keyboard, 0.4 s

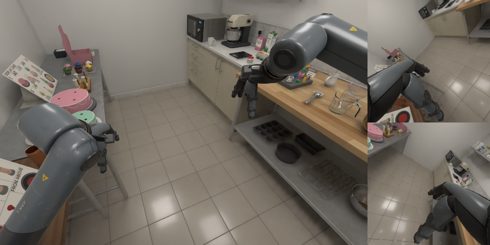R 191 294 442, 0 100 0, -10 0 100, 96, tips 17 -13 122, 29 106 123, 6 107 125, -18 107 121. L -229 391 326, 0 100 0, 10 0 -100, 96, tips 17 13 122, 29 -106 123, 6 -107 125, -18 -107 121. Base. Head -6 40. Camera 715, 0 65 76, 100 0 0

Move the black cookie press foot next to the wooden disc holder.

R> a1 L> a1 B 24 2 9.3
